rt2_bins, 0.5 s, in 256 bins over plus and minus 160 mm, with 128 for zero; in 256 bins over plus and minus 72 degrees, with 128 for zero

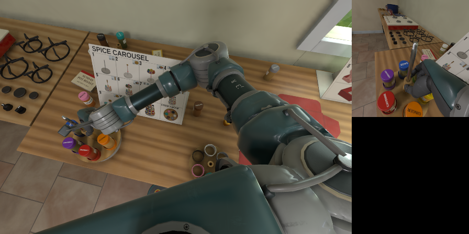R 408 245 148, -15 45 -88, 94 33 1, 9, tips 16 31 124, 15 65 125, 7 45 63, -10 43 56, -22 42 51. Base. Head -17 66. Camera 111 -18 733, 39 -12 -91, -30 -95 0

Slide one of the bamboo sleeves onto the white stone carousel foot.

0 128 128 129 128 128 128 227 127 116 131 126 140 132 128 128 128 128 128 128 128 128 128 128 128 128 128 128
